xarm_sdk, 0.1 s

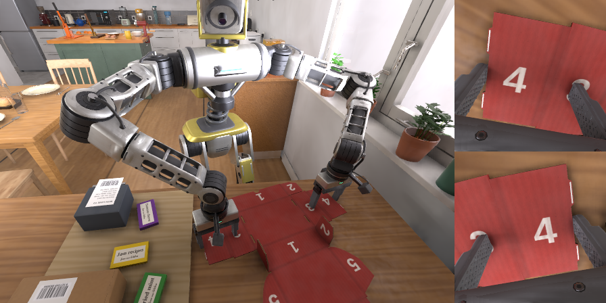R 425 -175 15, 0 4 -100, -5 -100 -4, 91. L 441 211 15, -1 -4 -100, -4 -100 4, 91. Base. Camera 738 -285 564, -74 32 -59, 39 92 1
right.set_servo_cartesian([424.5, -175.0, 14.9, -177.7, 0.1, -2.7])
right.set_gripper_position(701)
left.set_servo_cartesian([440.7, 210.7, 14.8, 177.9, 0.3, -2.3])
left.set_gripper_position(702)
base.move(0.0, 0.0, 0.0)

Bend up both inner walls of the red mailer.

right.set_servo_cartesian([425.1, -171.1, 27.9, -176.8, 0.0, -2.7])
right.set_gripper_position(696)
left.set_servo_cartesian([440.9, 206.4, 27.8, 177.2, 0.2, -2.4])
left.set_gripper_position(698)
base.move(0.1, 0.0, 0.0)
